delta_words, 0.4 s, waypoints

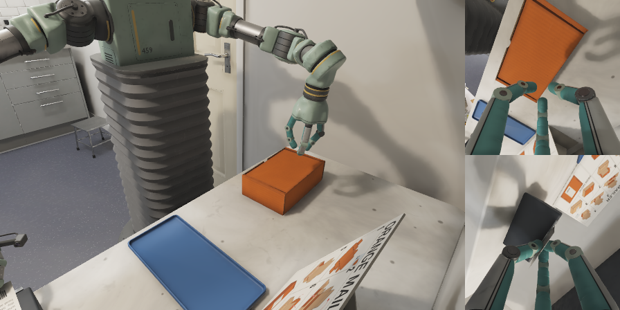R -439 457 307, 68 31 -66, 22 -95 -22, 1, tips 0 -8 147, 6 6 147, -6 6 147. L 187 366 694, -10 99 9, 95 7 32, 23, tips 0 19 146, 17 -10 146, -17 -10 146. Base. Camera 538, -1 49 87, 100 1 0

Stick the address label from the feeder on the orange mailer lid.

R up 33 tipaway 0 open 10t500518489i481487485m519487485 L near 1 open 1t500500500i500500500m500500500 B500500500
